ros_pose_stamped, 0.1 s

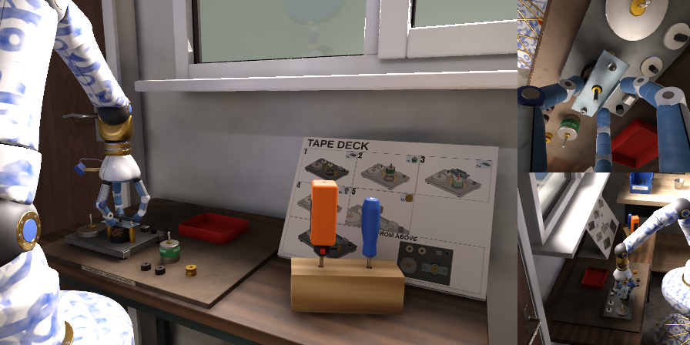R 332 329 91, 0 0 -100, 92 39 0, 47, tips 0 -35 147, 27 15 147, -25 14 147. Base. Camera 45 -561 377, 60 77 -20, 79 -62 -1
pose: {position: {x: 0.3318, y: 0.3290, z: 0.0910}, orientation: {x: 0.551, y: 0.835, z: 0.001, w: 0.000}}
gripper: {position: 0.0472}
thumb: {thumb_x: 0.0000, thumb_y: -0.0351, thumb_z: 0.1467}
index: {index_x: 0.0266, index_y: 0.0154, index_z: 0.1470}
middle: {middle_x: -0.0251, middle_y: 0.0143, middle_z: 0.1469}
base: {forward: 0.0000, left: 0.0000, turn_left: 0.000}

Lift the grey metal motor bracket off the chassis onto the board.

gripper: {position: 0.0407}
thumb: {thumb_x: 0.0000, thumb_y: -0.0356, thumb_z: 0.1466}
index: {index_x: 0.0216, index_y: 0.0124, index_z: 0.1469}
middle: {middle_x: -0.0202, middle_y: 0.0113, middle_z: 0.1469}
